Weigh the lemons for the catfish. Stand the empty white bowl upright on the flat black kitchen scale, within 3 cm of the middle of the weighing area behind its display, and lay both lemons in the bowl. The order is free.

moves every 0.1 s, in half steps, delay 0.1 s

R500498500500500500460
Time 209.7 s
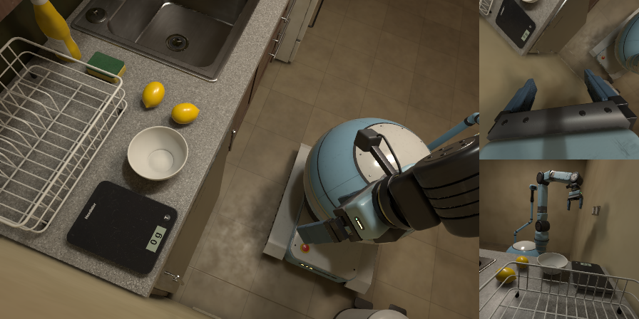C565 R552627281470595507580522555094e667559330

R490506512503500501460
R475518526507498505460
R458534546511498508460
R443548560517496512468
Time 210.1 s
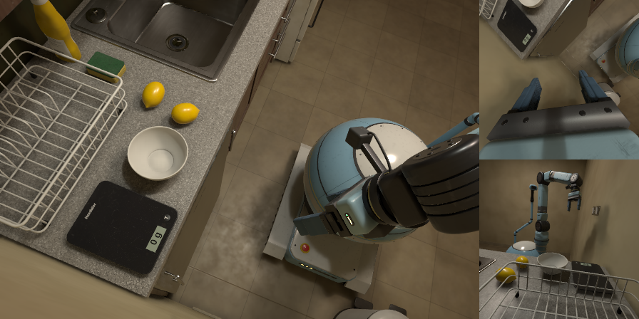C565 R548630285467594510579522557070e666559329

R431556571518496513500
R430558574519496515500
R431556576521496514500
R430556574521496514500
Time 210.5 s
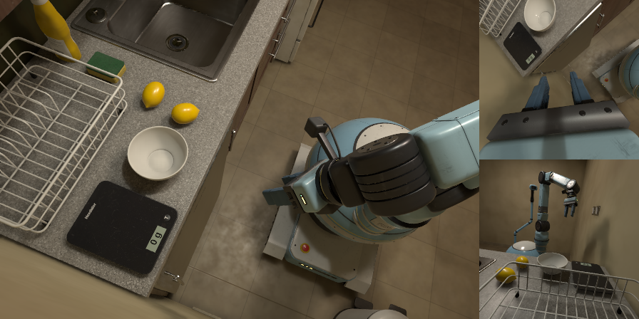C565 R534642299459589521576521562042e659559326

R430558574521496514500
R430556574521496514500
R430556574521496514500
R430556574519496515500
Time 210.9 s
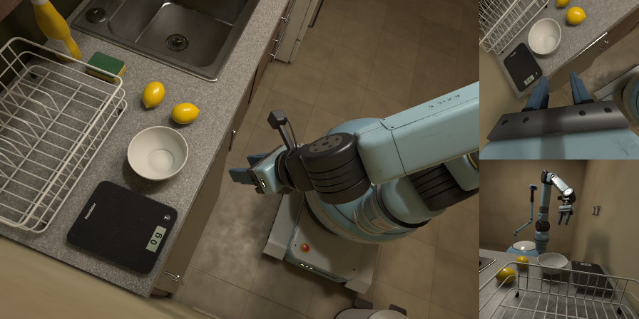C565 R519655315450580532572518567042e647559321

R429556572519496515500
R429556572521496514500
R429556572521496514500
R429556572519496515500
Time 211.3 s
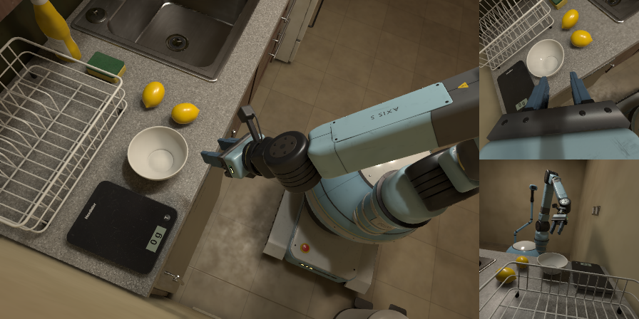C565 R504667330441570541568515571042e631562316

R435552567519496515500e412528477
R442544558518496513500
R455534548513498512500
R467524532508498507500
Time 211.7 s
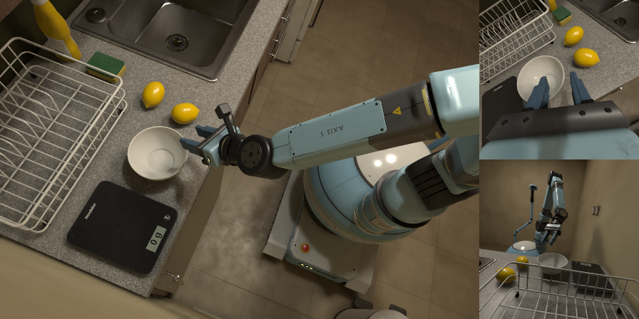C565 R491678344434558548565512575042e613568311

R482510518504498504500
R493502508
hold
hold
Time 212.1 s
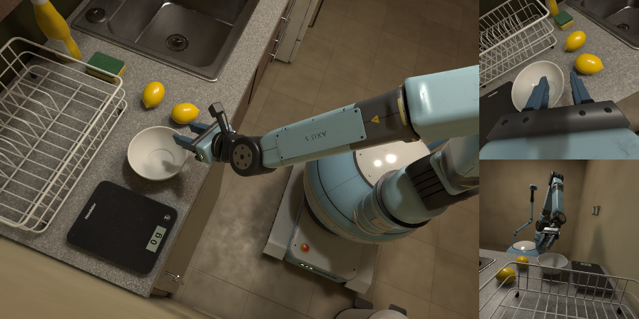C565 R487680347432555549564512576042e607571310

hold
hold
hold
R501496502
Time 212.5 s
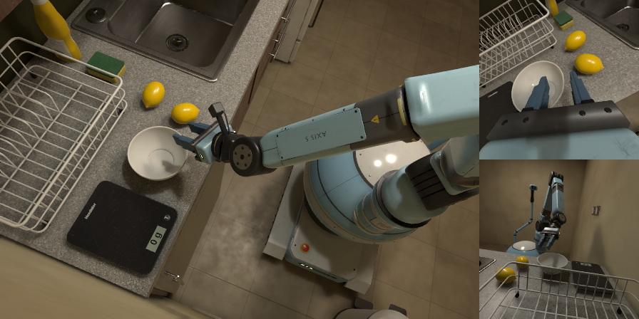C565 R487680347432555549564512576042e607571310

hold
hold
R500496500
hold
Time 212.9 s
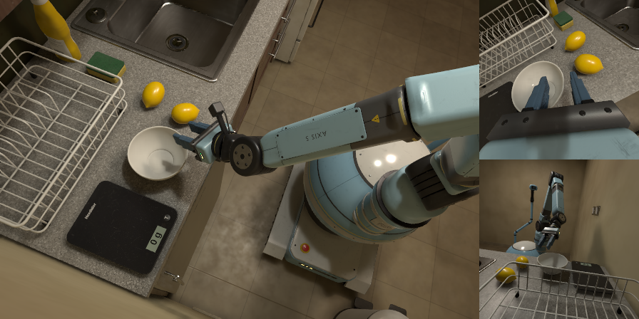C565 R488680347432555549564512576042e607570310

hold
R497508504
R490524507
R482540514502500499500
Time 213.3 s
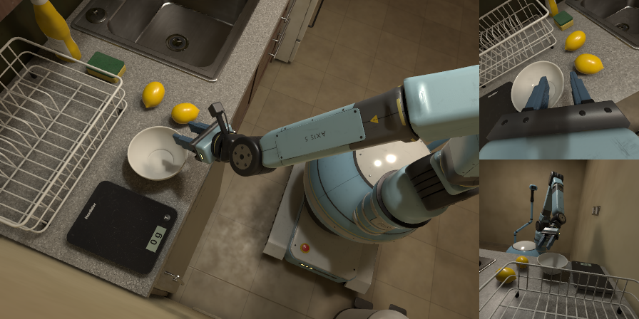C565 R487681347432555549564512576042e606571310

R475550517
R472548521
R472536523500500500460
R476522519500500500460
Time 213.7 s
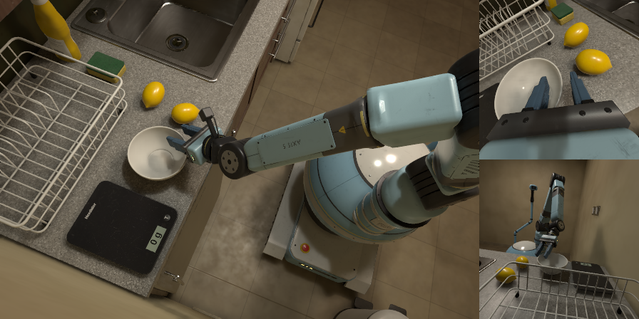C565 R482692351433555549564511576042e596576310

R480514514500500500460
R488506508500500500466
hold
hold
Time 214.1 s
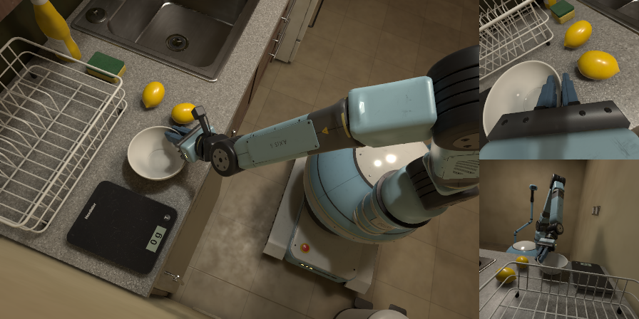C565 R478695354433555550564511576014e590579310

hold
R501484502
R501468502
R500452500499500503500
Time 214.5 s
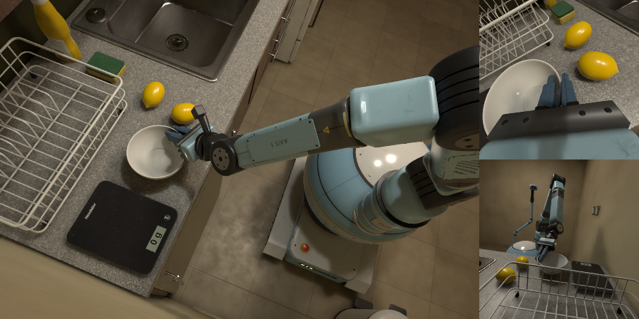C565 R478693354433555550565510576013e591579310

R499450498
R500456500
R500470500
R500482500
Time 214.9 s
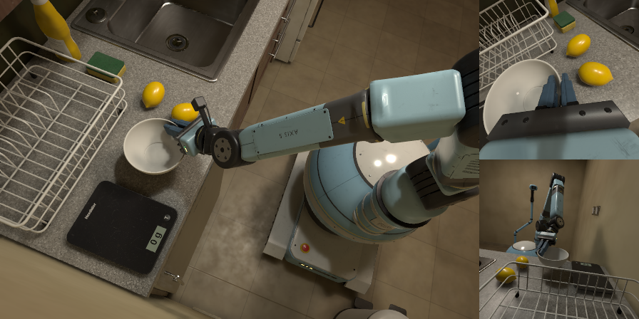C565 R478685354433555550564510576013e596576310

hold
hold
hold
R486494482498494501500
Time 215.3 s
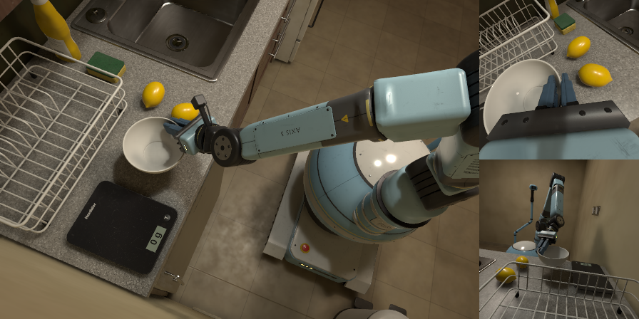C565 R478684353433555550564511576013e598575310

R470492459498486501500
R453490434498478501500
R440488418500472500500
R435488407500468500500
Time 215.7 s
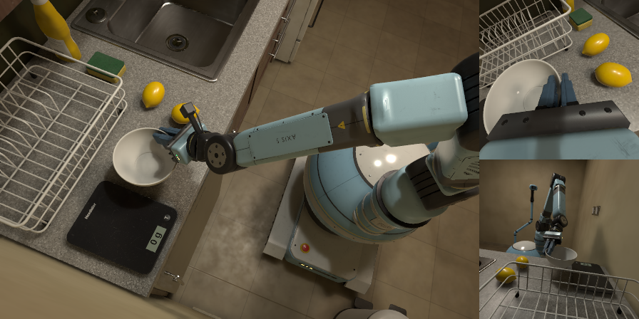C565 R471683343427555541555511583013e596576309

R434490406500468500500
R435488407497468499500
R435490407497468499500
R443500419498472501500
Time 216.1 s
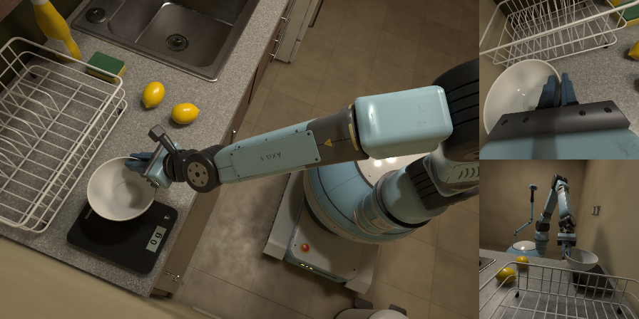C565 R457681323421556523534510593013e592579306

R455514433498476501500
R473526460498484501500
R490532485
R499528498
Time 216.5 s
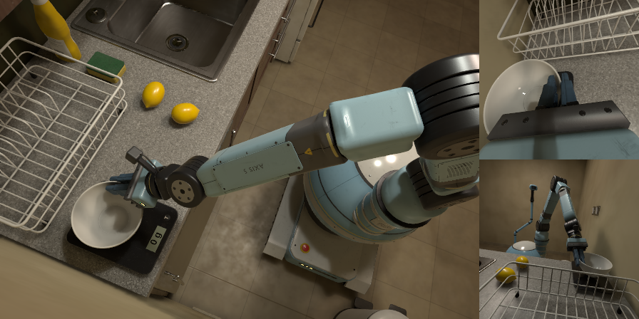C565 R449686311418556512521509597013e585583309

R501520502499500498529
R501508502
hold
hold
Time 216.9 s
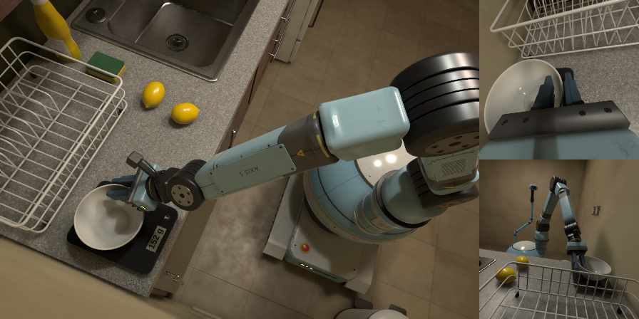C565 R448690311418557512520509597028e582585311

hold
hold
R501498502
hold
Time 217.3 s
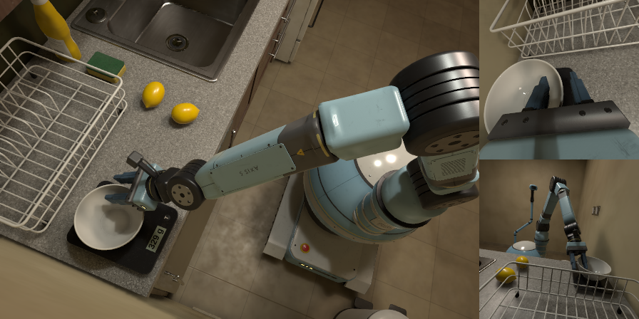C565 R449690311418557512521510597042e582585311

hold
hold
R509480500
R522458500502502499500
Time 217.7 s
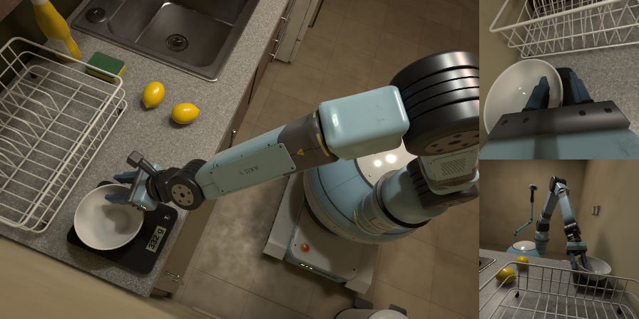C565 R449690311419557512521510597042e582585311

R542436508503504501500
R555432519502506499540
R565444548502510499540
R566470563504510498540
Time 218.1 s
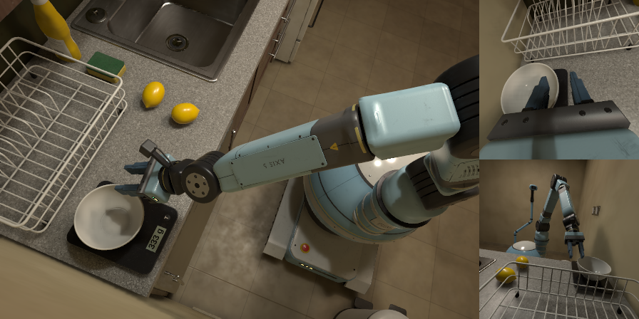C565 R458677314419557515524508597042e593578307

R564494582504512500540
R560510586504512500540
R559518589504512498500
R559520589504512498500
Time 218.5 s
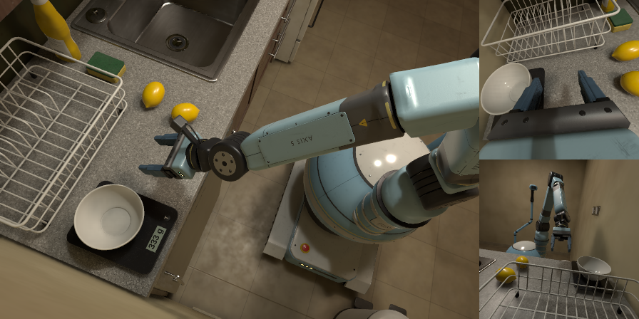C565 R471677331421556524532505595076e602572313

R558518587504512498500
R557520590504510498500
R556518588504510500500
R555518586504512500500
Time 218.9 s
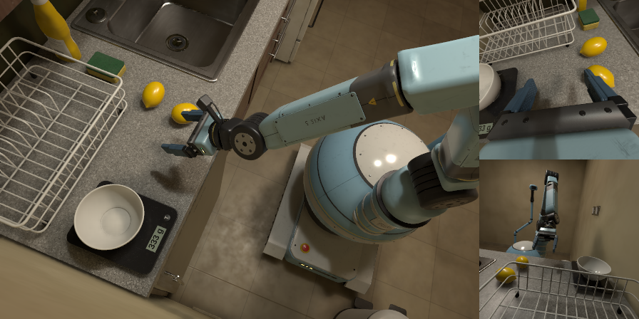C565 R484682350423556531539503592093e606570321

R549516574504510498500
R542512564502508499500
R531508547502506499500
R520506530502504499500
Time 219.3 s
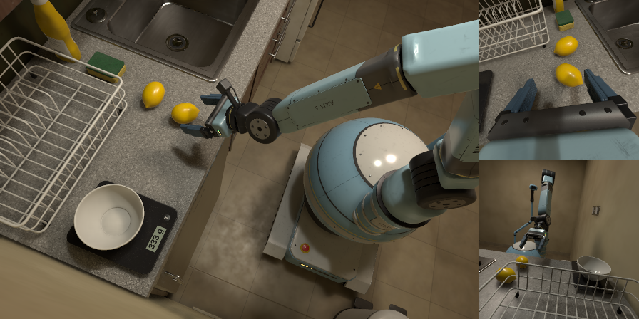C565 R493685365426556537545501589093e609569327

R510502515
R504498507500502500500
hold
R500498500
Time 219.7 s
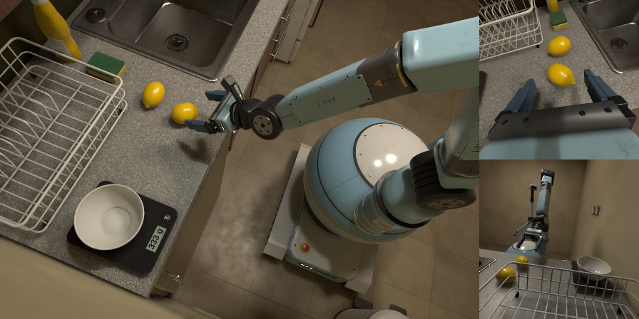C565 R495686368427556539547500588093e609569328

hold
R495506503
R486518507
R476534514
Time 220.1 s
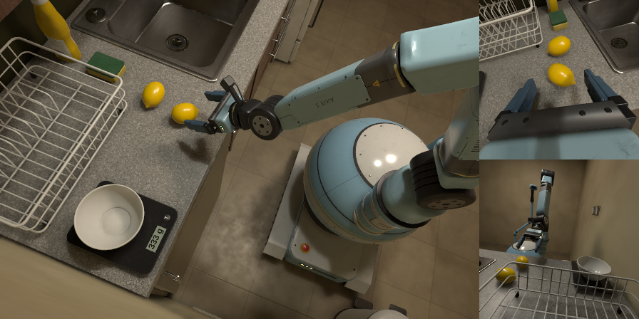C565 R494687368427556539547500588093e608569328

R467546519
R463546521500500500497
R464538518
R472526516
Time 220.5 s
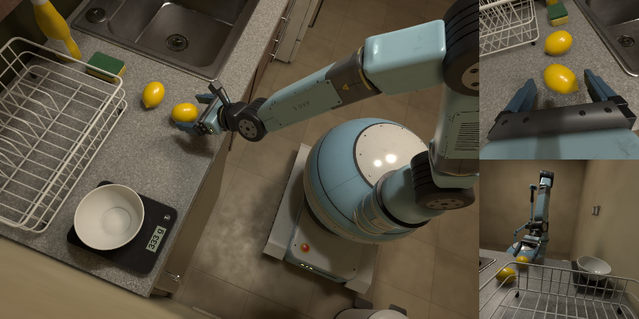C565 R488696372427556539547500588093e597575331

R479518511500500500497
R486508507
R493502504500500500497
hold
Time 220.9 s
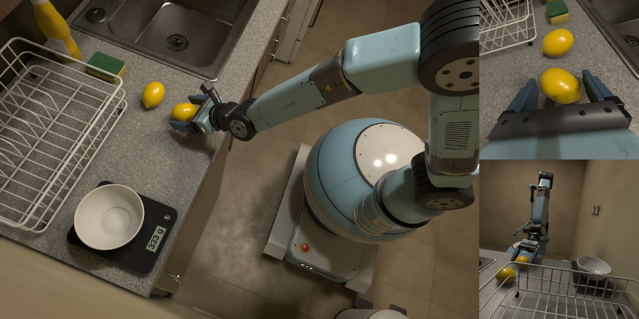C565 R483700374427556539547500588084e591578334

R503498501500500500497
hold
R500498500500500500497
hold
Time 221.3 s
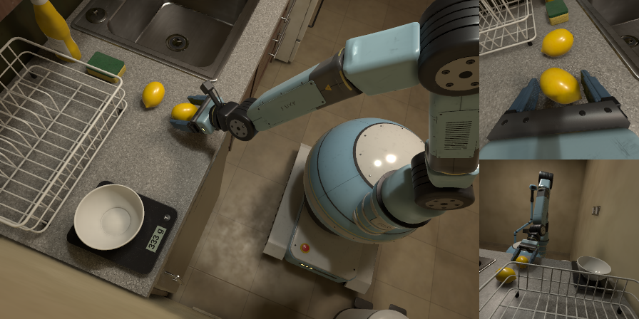C565 R483700374427556539547500588078e591578334

R500498500500500500497
hold
R501498502500500500497
hold
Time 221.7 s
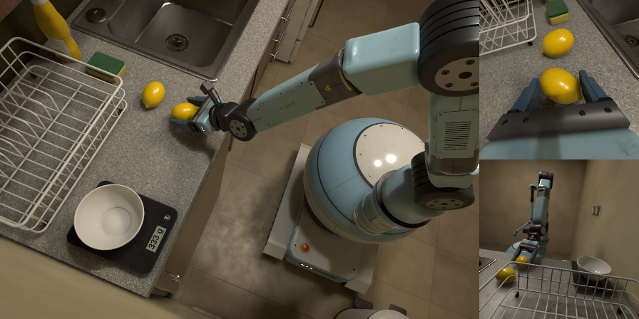C565 R483700374427556539547500588072e591579334

R500498500500500500497
hold
R500498500500500500497
hold
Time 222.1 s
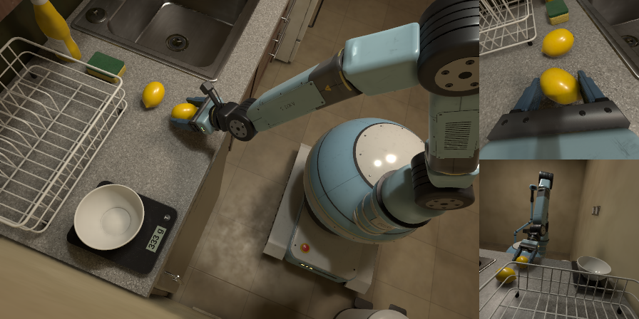C565 R483700374427556539547499588069e591579334

R500498500500500500497
R500498500500500500497
R500484500498500501497
R500462500498500501497
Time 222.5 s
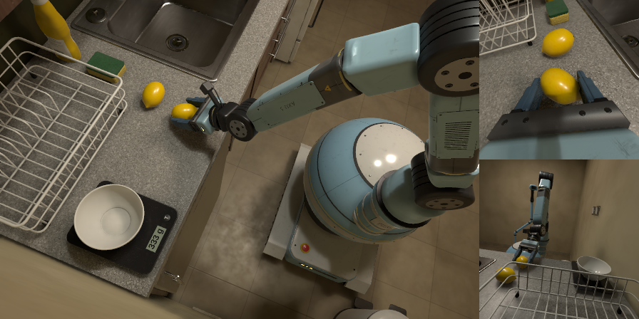C565 R483700374427556539547499588067e591579333

R501440502500500500497
R500428500500500500497
R500432500
R501446502500500500497
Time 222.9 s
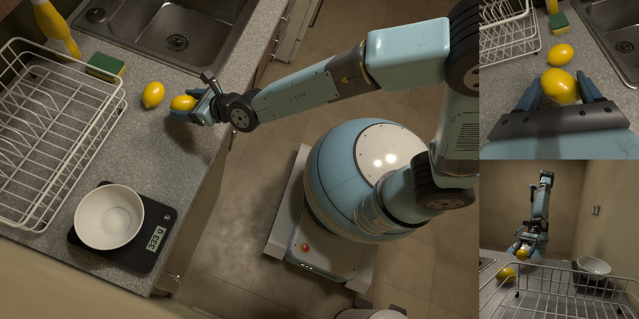C565 R483688374427556539547500588066e598574331

R500468500
R501486502
hold
R501496502501500502497
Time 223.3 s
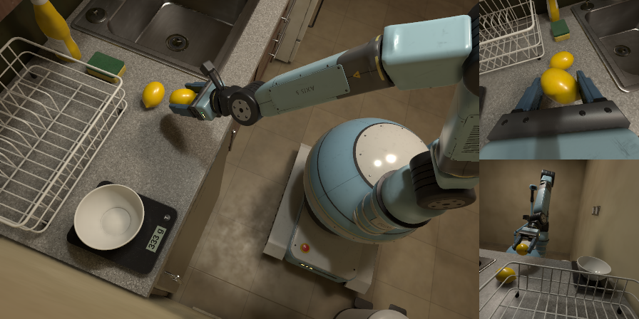C565 R483683374427556539547500588066e602572328

hold
hold
R489494479499496498500
R475492455500490496500
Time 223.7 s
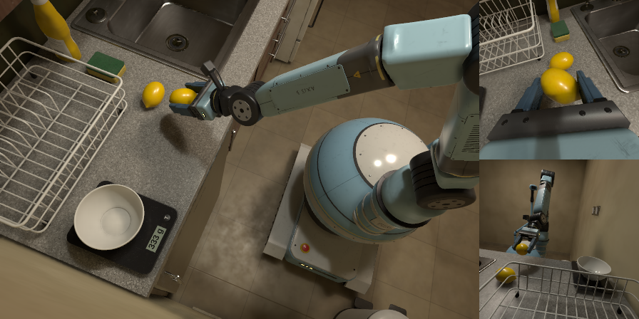C565 R483682374427556539547500588066e603572329

R461488428499484494500
R454484414498480492500
R452482401498478492500
R448482398500476491500
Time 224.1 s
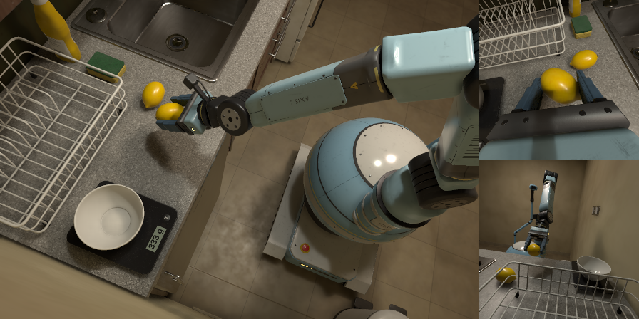C565 R475680358425560529536499593066e601572323

R448482398500476491500
R448482398497478490500
R449480400498478492500
R449482400498478492500
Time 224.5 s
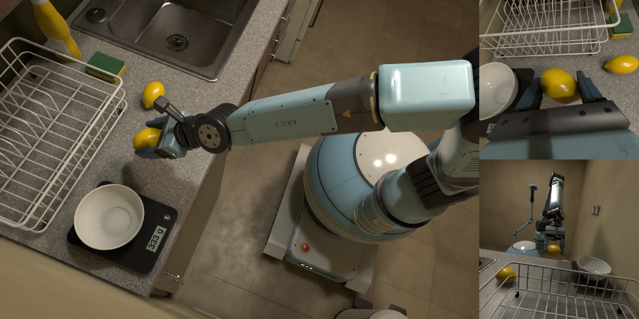C565 R464677336426565516519498598066e598575311

R450480402498478492500e476522454
R451482399498478492500e477522463
R451482404498478492500
R452484401498478492500
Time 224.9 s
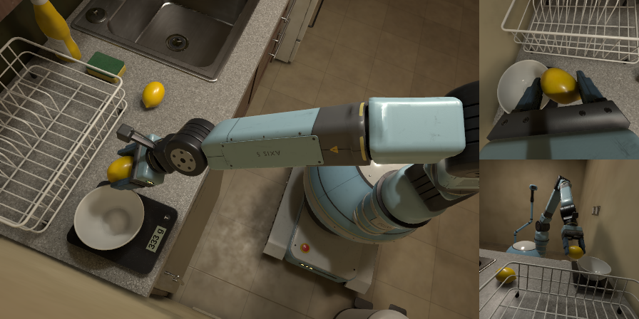C565 R453674315429570504503498600066e593580299

R455500406498478492500
R459520415498480492500
R470548441497486495500
R483566466499492498500
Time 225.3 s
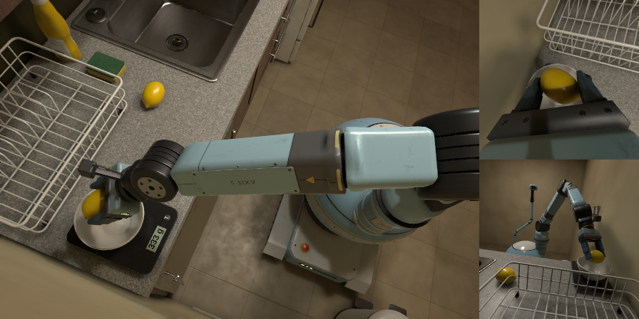C565 R444676295433574492488499599066e585587293

R493568490
R501558497e475514522
R504542503e482508522
R502526504498500501508
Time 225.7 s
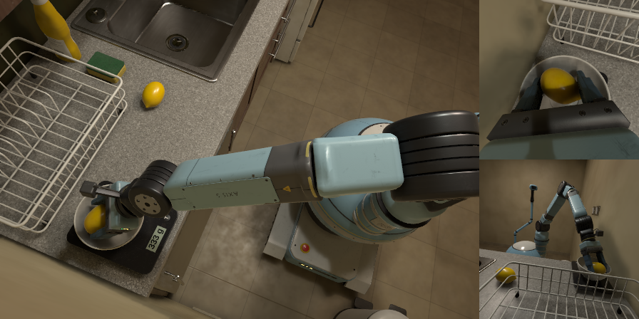C565 R442690293434575491486499599066e579592294

R500512500
hold
hold
hold
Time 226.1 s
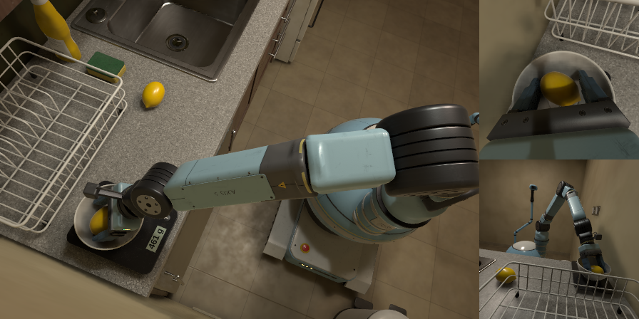C565 R442693293434574490486500599074e577592296

hold
R505476502
R511452504
R518426513500498500500
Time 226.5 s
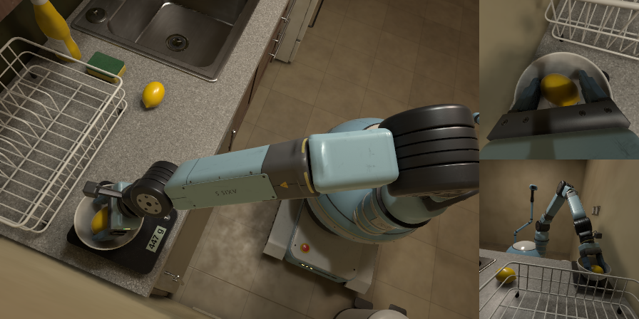C565 R443690293434574490486500599074e578592296

R524418530500496500520
R532428558499496498500
R534456579500496496500
R533486596502496495500
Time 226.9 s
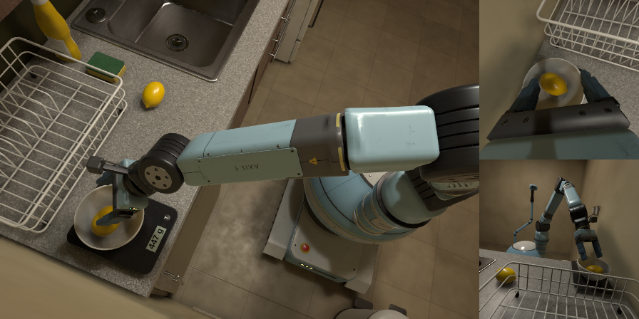C565 R448676301434575489483500599085e586584299

R533506600502496495500
R529514602501496497500e506486573
R529514602499496498500
R527514603498496501500
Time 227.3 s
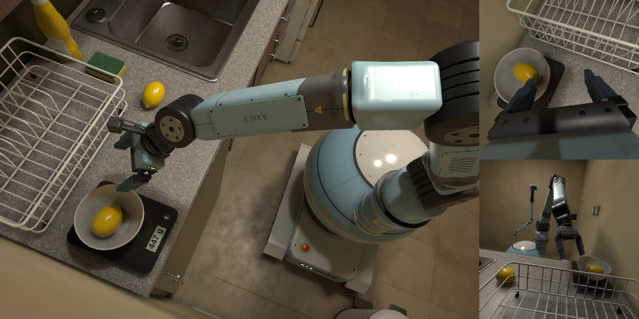C565 R455677322437577488480500598094e589580312

R528514600499496503500
R529514602498496505500
R528512600497494508500
R527512601496494511500
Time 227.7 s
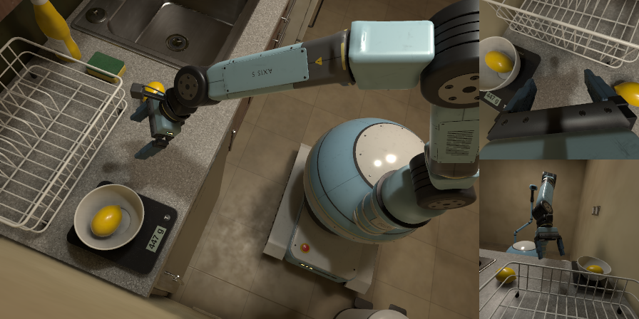C565 R461680344435575485477500597094e591578328

R526510599496496511500
R527512601496496513500e515506587
R526512599497494515500e516510588
R527510601496494518500
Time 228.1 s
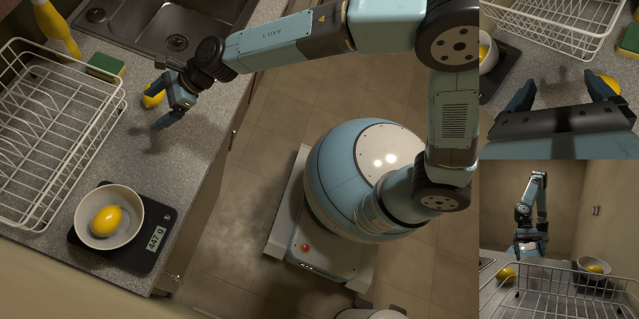C565 R467683365429568480474501597094e594579346

R524510596496494518500
R523508589496496518500
R519506573495496516500
R514504554496498513500
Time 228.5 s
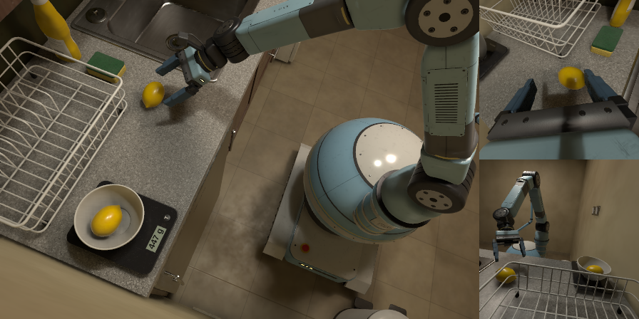C565 R472686384422558476470500596094e596582361

R508502534497498508500
R504500516
R501500506501500502500
hold
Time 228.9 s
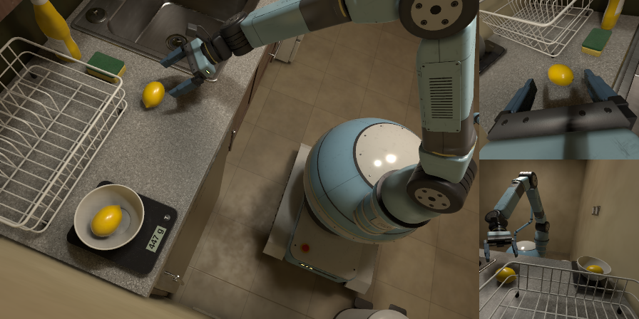C565 R473686391420553474469500595094e596584367

hold
hold
R489510496
R478524493
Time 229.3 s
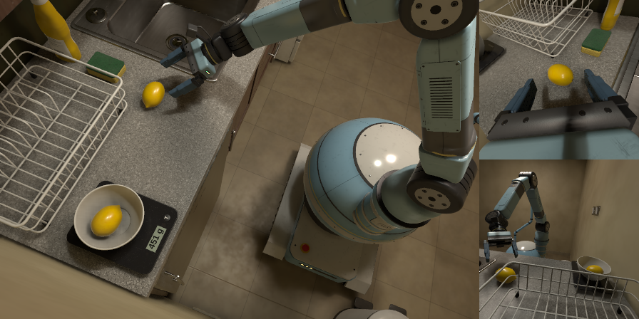C565 R473686391419553474469500595094e596584367

R466540490
R460546487498500501497e461536520
R459542485e464534518
R466528490e470528511
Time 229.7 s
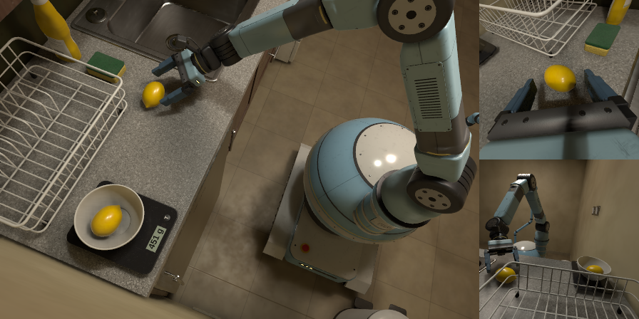C565 R465695388419553474469500595093e590589370

R473518491500500500497e478520505
R479512495
R489506496500500500497
hold
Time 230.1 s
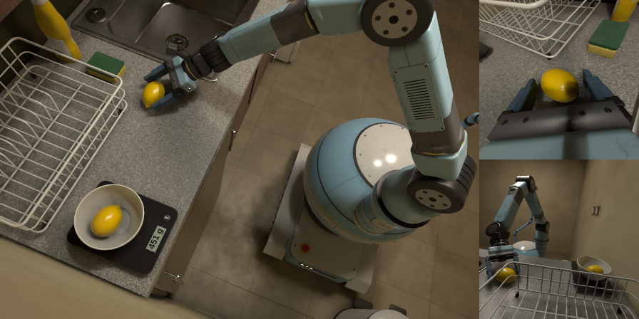C565 R460700387419553474469500595085e585594371

R500496500500500500497
hold
R500498500500500500497
hold
